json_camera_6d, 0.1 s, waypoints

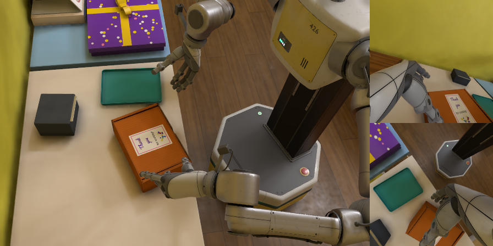R -60 -142 1082, -76 61 25, 47 24 85, 104, tips 9 -10 133, 25 112 135, 7 112 136, -11 113 131. L -55 116 943, -42 -25 87, 88 -33 33, 73, tips 9 10 133, 16 -110 135, 7 -47 80, -11 -44 71. Base. Camera 1016, 5 -55 -84
{"right": {"position": [-0.060, -0.142, 1.082], "rotation": [-0.456, -0.758, 0.467, 0.469, 0.241, 0.850], "gripper": 0.104, "thumb": [0.009, -0.010, 0.133], "index": [0.025, 0.112, 0.135], "middle": [0.007, 0.112, 0.136], "ring": [-0.011, 0.113, 0.131]}, "left": {"position": [-0.055, 0.116, 0.943], "rotation": [-0.202, -0.910, -0.361, 0.883, -0.329, 0.335], "gripper": 0.073, "thumb": [0.009, 0.010, 0.133], "index": [0.016, -0.110, 0.135], "middle": [0.007, -0.047, 0.080], "ring": [-0.011, -0.044, 0.071]}, "base": [0.000, 0.000, 0.000]}

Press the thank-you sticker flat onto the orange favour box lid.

{"done": true}
